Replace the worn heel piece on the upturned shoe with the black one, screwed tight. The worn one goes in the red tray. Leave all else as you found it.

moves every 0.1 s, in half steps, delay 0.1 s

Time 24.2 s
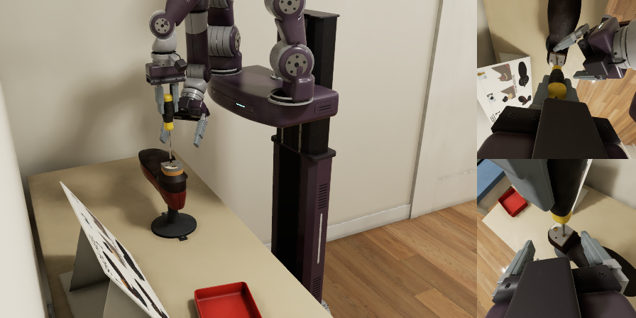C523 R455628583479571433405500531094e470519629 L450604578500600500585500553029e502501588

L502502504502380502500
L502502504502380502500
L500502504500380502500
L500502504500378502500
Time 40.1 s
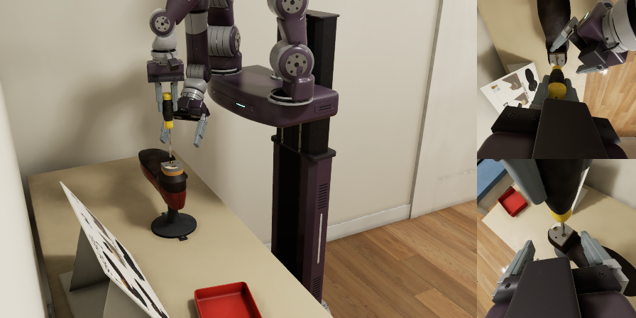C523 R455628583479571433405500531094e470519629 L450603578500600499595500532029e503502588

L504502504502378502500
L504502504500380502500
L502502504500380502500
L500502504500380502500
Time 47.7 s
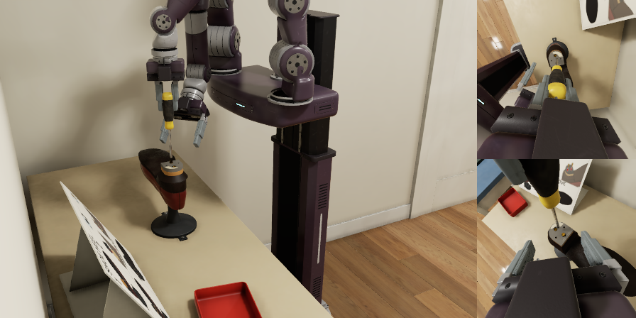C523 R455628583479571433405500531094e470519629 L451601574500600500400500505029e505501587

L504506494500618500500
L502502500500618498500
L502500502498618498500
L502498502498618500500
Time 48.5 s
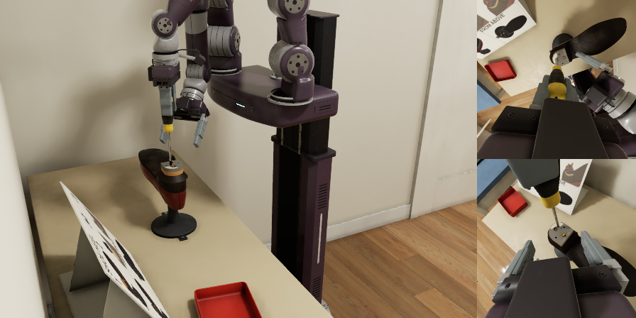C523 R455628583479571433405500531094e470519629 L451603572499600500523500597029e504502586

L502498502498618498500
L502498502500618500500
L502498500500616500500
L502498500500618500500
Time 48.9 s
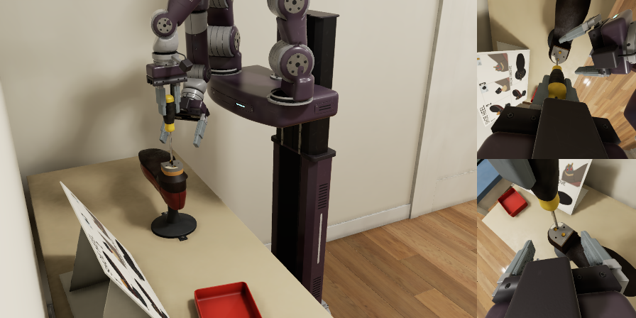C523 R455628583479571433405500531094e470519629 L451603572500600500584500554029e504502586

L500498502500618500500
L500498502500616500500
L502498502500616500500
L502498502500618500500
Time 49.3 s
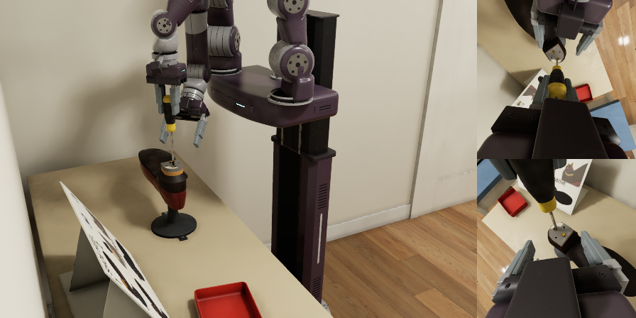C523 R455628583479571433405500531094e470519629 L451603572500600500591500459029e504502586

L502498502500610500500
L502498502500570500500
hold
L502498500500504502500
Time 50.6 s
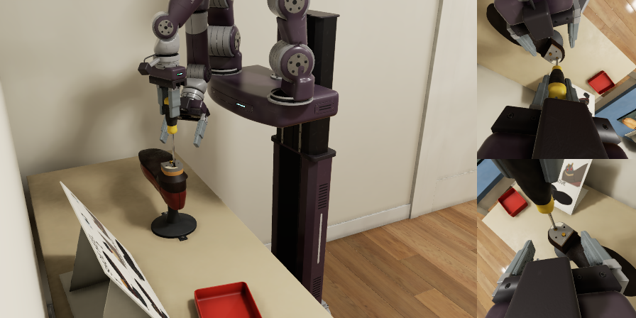C523 R455628583479571433405500531094e470519629 L452604572500600500583500444029e504502586

L506504500500378500500
L506504502500380500500
L506504502500380500500
L506504502500380500500
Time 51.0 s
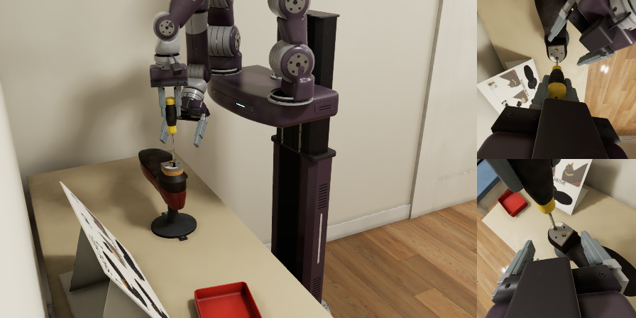C523 R455628583479571433405500531094e470519629 L453604572500600500596500529029e504502586

L504502504500380500500
L504502504500380500500
L504502504500380502500
L504502504500378502500
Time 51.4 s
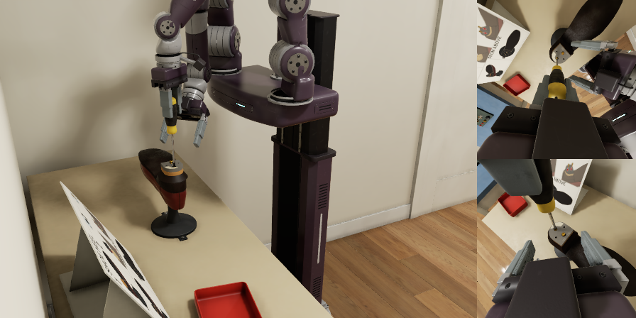C523 R455628583479571433405500531094e470519629 L453604572500600499537501593029e505502586

L502502504502380502500
L500502504502380500500
L498502504500380500500
L498502504500380500500
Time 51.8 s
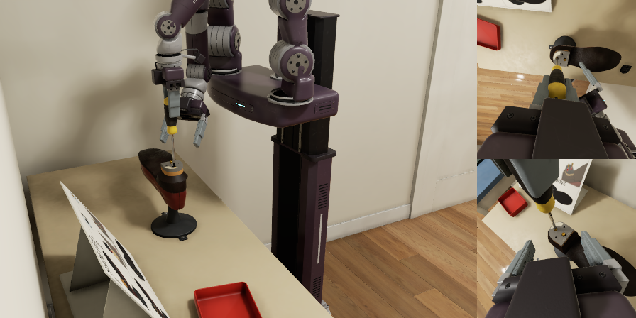C523 R455628583479571433405500531094e470519629 L453604573500600500451500587029e505502586

L500502504500380502500
L500502504500380502500
L498502502500380502500
L496502502500380500500
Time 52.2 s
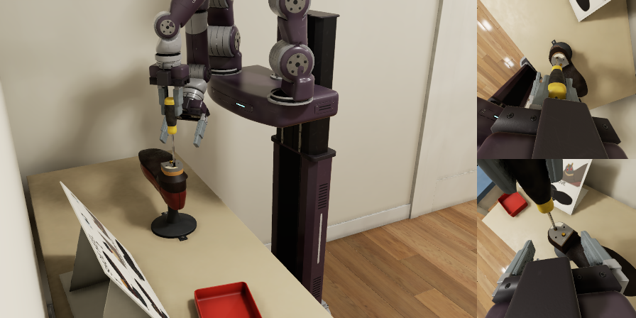C523 R455628583479571433405500531094e470519629 L453604574500600500401500516029e505502586

L496502500500380500500
L498500500500388502500
L502494500500430502500
L502488500500480500500
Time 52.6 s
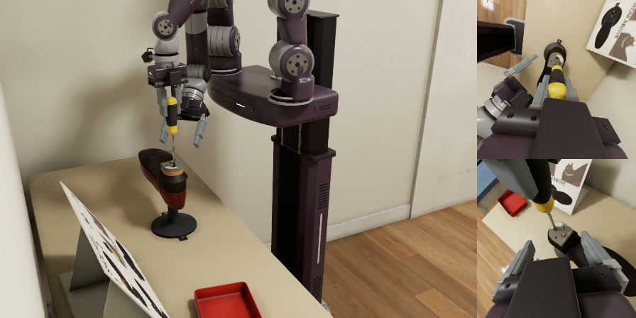C523 R455628583479571433405500531094e470519629 L452604574500600500417500444029e504502586

L500488498498544500500
L498494494498594500500
L500498496500616500500
L500498498500620498500
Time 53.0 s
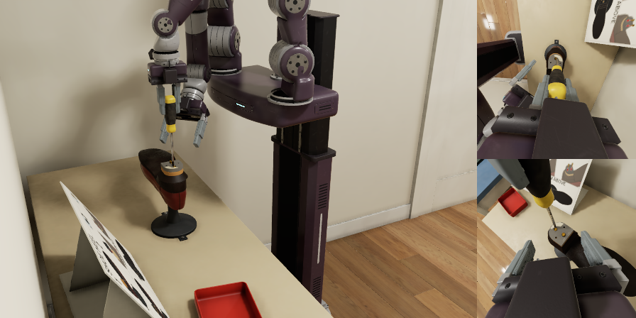C523 R455628583479571433405500531094e470519629 L452603572500600500403500476029e505502586

L502498500500620498500
L502498502500620498500
L502498502500618500500
L500498502500618500500
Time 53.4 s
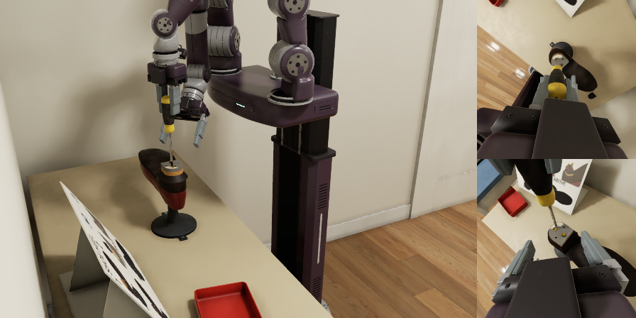C523 R455628583479571433405500531094e470519629 L452603572500600500415500552029e505502586

L502498502500620500500
L502498502500620498500
L502498502498620498500
L500498502498618500500
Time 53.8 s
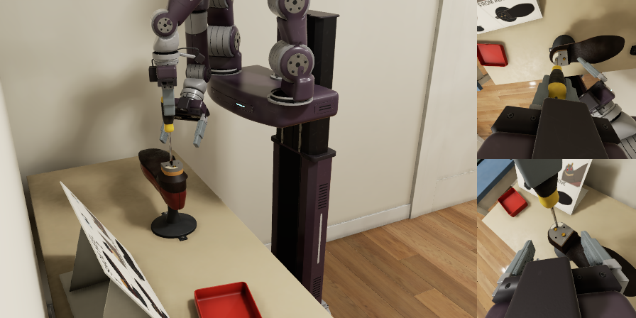C523 R455628583479571433405500531094e470519629 L452603572501600500498500600029e505502586

L502498502500618500500
L502498500500620500500
L502498500500620500500
L502498502500618500500
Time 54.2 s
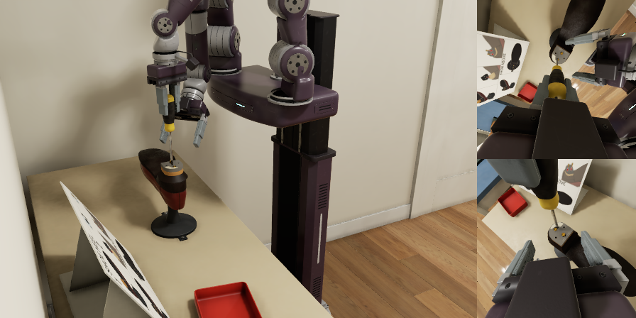C523 R455628583479571433405500531094e470519629 L452603572500600500576500565029e505502586

L502498502500620500500
L502498502500620500500
L502498502498618500500
L502498502498618500500
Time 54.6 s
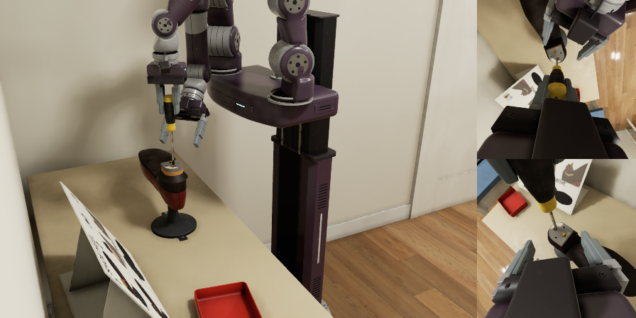C523 R455628583479571433405500531094e470519629 L452603572500600500598500481029e505502586

L502498502500620500500
L502498502500612498500
L502498500500570500500
L500498500500526500500
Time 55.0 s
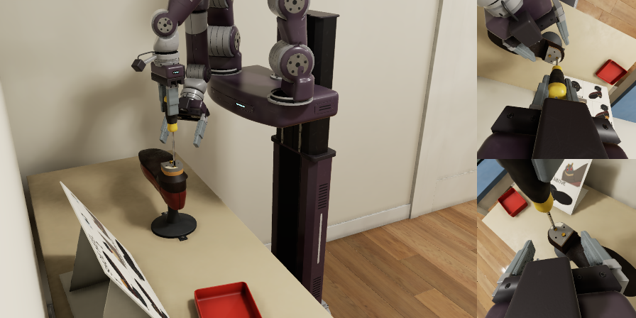C523 R455628583479571433405500531094e470519629 L452603572500600499553499415029e505502586

hold
L502498502500500500500
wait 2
L502506502
L502512502500492500500
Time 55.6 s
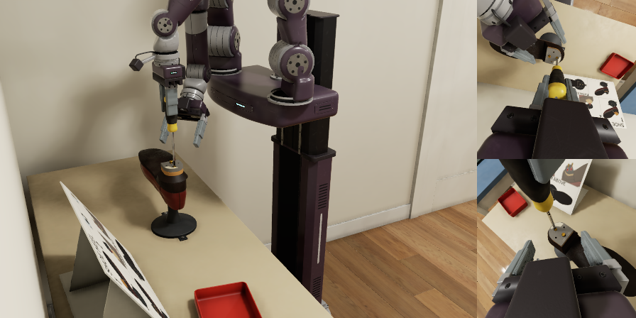C523 R455628583479571433405500531094e470519629 L452603572500600500549500413029e504502586

L502508502500450500500
L504502500500406500500
L504502500500384500500
L504502500500380500500
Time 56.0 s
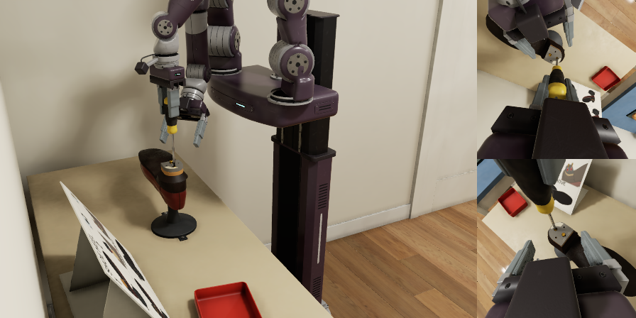C523 R455628583479571433405500531094e470519629 L452604572500600500576500435029e504502586

L506502500500380500500
L506502500500380502500
L506502502500378502500
L504502502500378500500
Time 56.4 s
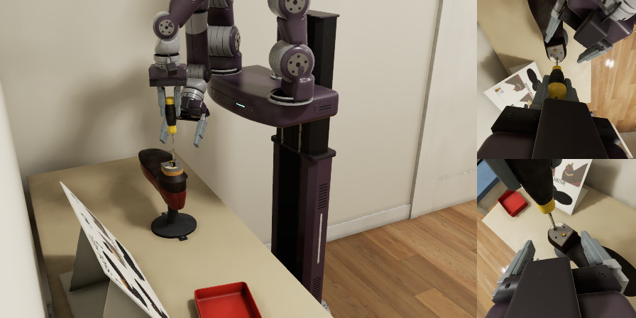C523 R455628583479571433405500531094e470519629 L453604572500600500600500507029e505502586

L504502502502380500500
L504502504502378502500
L504502504500378502500
L502502506500378500500
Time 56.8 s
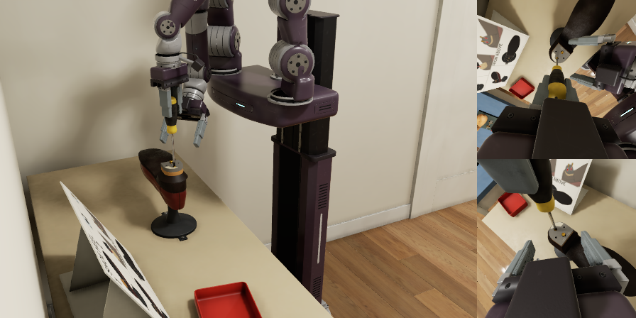C523 R455628583479571433405500531094e470519629 L453604572500600500548500588029e505502586

L500502504500378500500
L500502504502380502500
L500502504500380502500
L500502504500380502500
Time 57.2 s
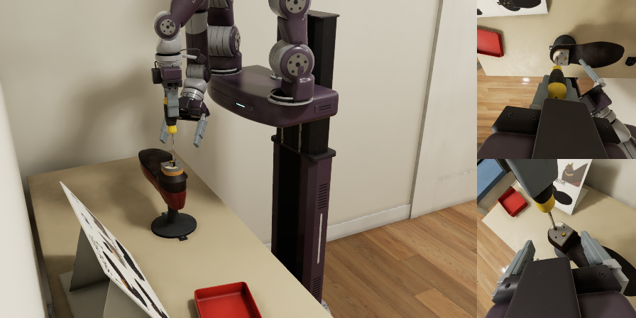C523 R455628583479571433405500531094e470519629 L453604573500600500461500592029e505502586

L498502504500380502500
L498502504500378502500
L498502502500380500500
L498502502500380502500
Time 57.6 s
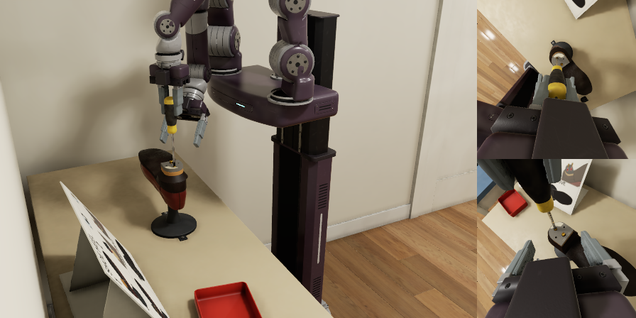C523 R455628583479571433405500531094e470519629 L453604574500600500404500527029e505502586

L498502500500378502500
L498500500500388502500
L500494500500430500500
L500488500500482500500
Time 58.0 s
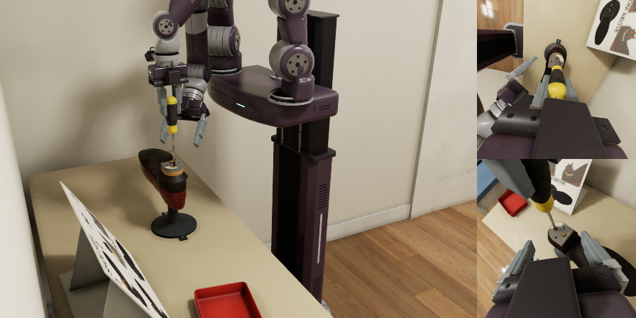C523 R455628583479571433405500531094e470519629 L452604574500600500417500444029e504502586

L500488498500546500500
L500494496500594500500
L500498496500616500500
L500498498500618500500
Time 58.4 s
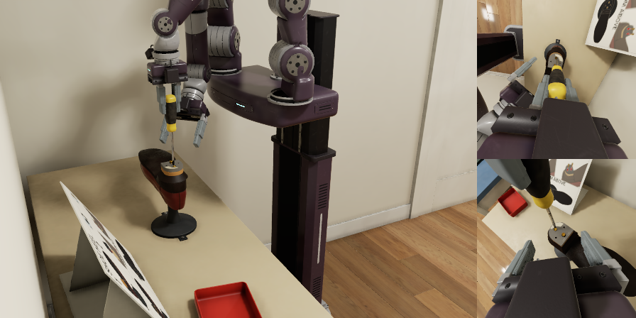C523 R455628583479571433405500531094e470519629 L452602573500600500406500466029e505502586

L500498500500620500500
L500498502498618500500
L502498502498618498500
L502498502500620498500
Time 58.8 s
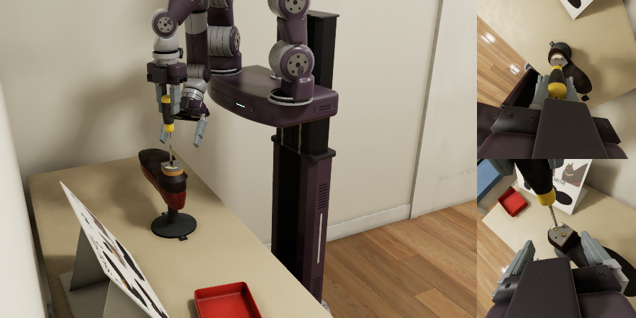C523 R455628583479571433405500531094e470519629 L451602572499600500414500551029e505502586

L502498502500620500500
L502498502500620500500
L502498502500620500500
L502498500498620500500
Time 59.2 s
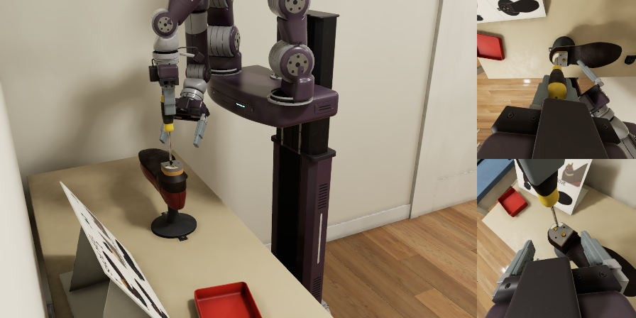C523 R455628583479571433405500531094e470519629 L452602572500600500475500597029e505502586

L502498500498620500500
L502498502500620498500
L502498502500622498500
L500498502500620500500
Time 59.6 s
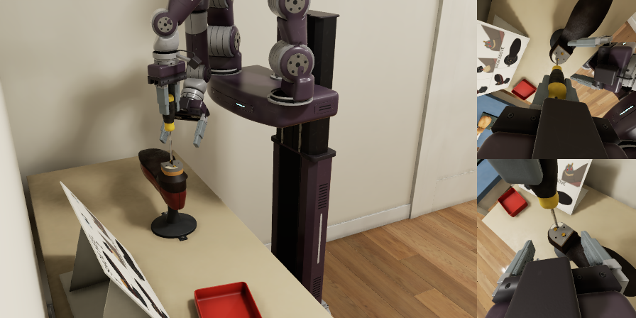C523 R455628583479571433405500531094e470519629 L452602572500600500569500573029e505502586

L500498502500618500500
L502498502500618500500
L502498502500620500500
L502498502500620502500
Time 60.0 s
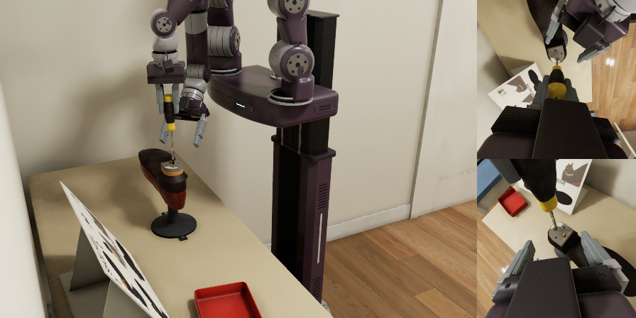C523 R455628583479571433405500531094e470519629 L452602572501600500600499504029e504502586

L502498502500620500500
L502498500500612500500
L502498500500570500500
hold
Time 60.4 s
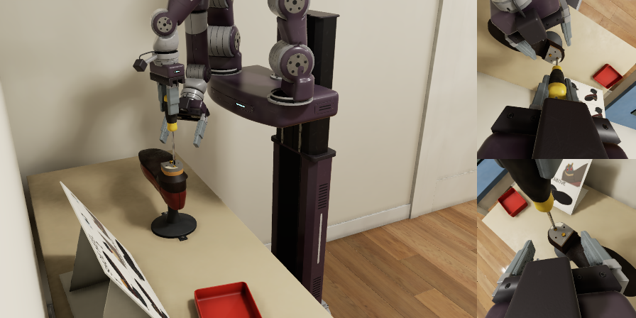C523 R455628583479571433405500531094e470519629 L452602572500600500558500418029e505502586

hold
hold
L500504502
L500512502500492500500
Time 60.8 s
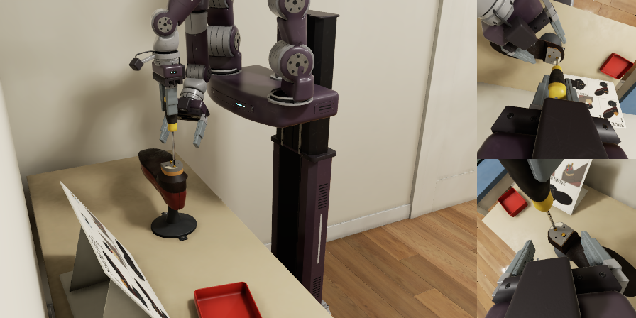C523 R455628583479571433405500531094e470519629 L452602572500600500549500413029e505502586

L502508500500452500500
L504502500500406502500
L506502500500384502500
L506502500500380500500
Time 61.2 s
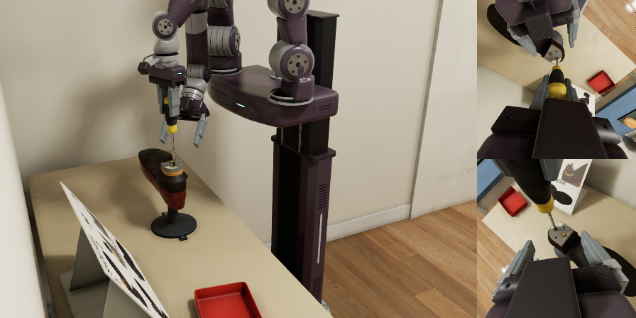C523 R455628583479571433405500531094e470519629 L452604572500600500582500443029e504502586

L504502500502378500500
L504502502502380500500
L504502504500380500500
L506502504500378502500
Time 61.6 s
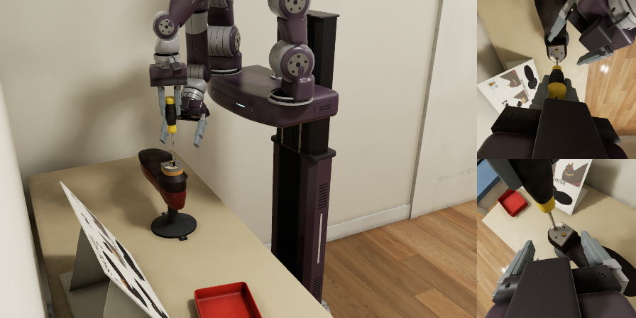C523 R455628583479571433405500531094e470519629 L453604572500600500596500529029e505502586

L504502504502378502500
L504502504502380502500
L502502506502380502500
L500502506502380502500
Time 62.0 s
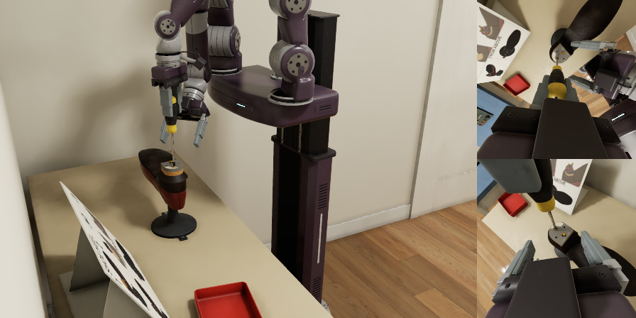C523 R455628583479571433405500531094e470519629 L453604572500600499537501593029e505502586

L500502506502380502500
L500502506502378502500
L498502504502378502500
L498502504502378502500
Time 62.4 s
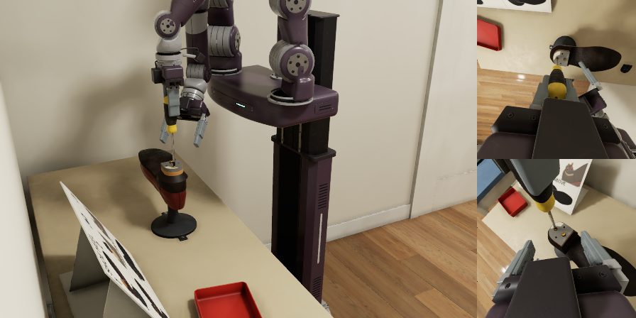C523 R455628583479571433405500531094e470519629 L453603573500600499451501587029e505502586

L498502504500378502500
L498502504500380502500
L496502502500380502500
L496502502500380502500
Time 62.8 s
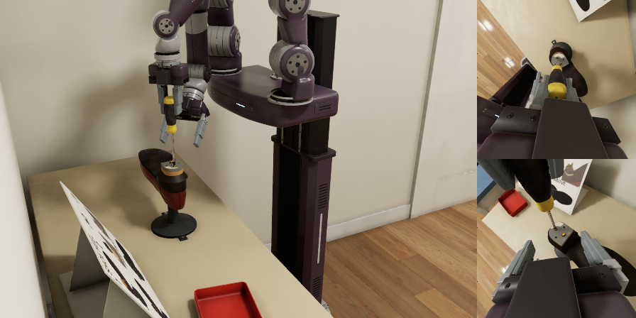C523 R455628583479571433405500531094e470519629 L453603574501600500401501517029e505502586

L498502500500380502500
L498500500500388502500
L500494500500428502500
L500488500498480502500
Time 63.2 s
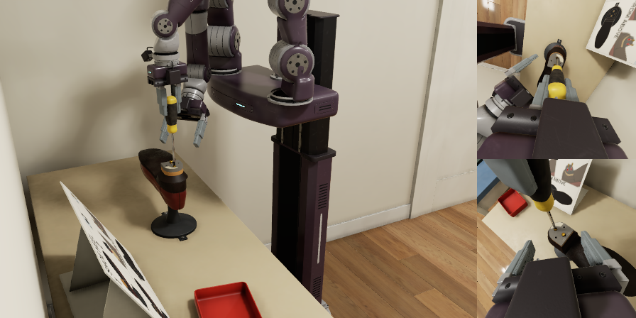C523 R455628583479571433405500531094e470519629 L452603573501600500421501439029e504502586

L500488498498544502500
L500494496500594500500
L502498496500616498500
L502498498500620498500
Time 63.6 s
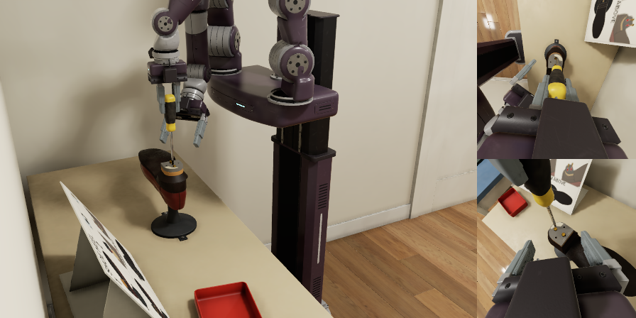C523 R455628583479571433405500531094e470519629 L452602573500600500403500477029e505502586

L500498500500618500500
L500498502500620500500
L502498502500620500500
L502498502500618498500
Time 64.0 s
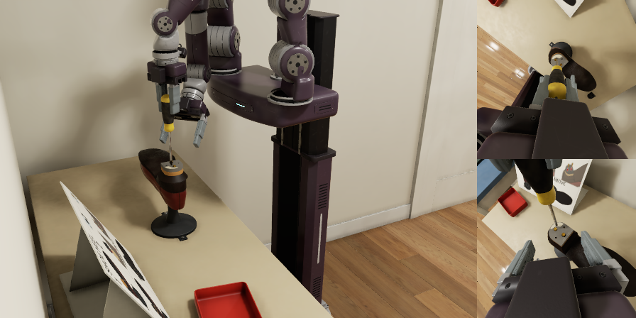C523 R455628583479571433405500531094e470519629 L452602572500600500421500561029e505502586

L502498502498620500500
L502498502498620500500
L502498502500618500500
L502498502500620498500
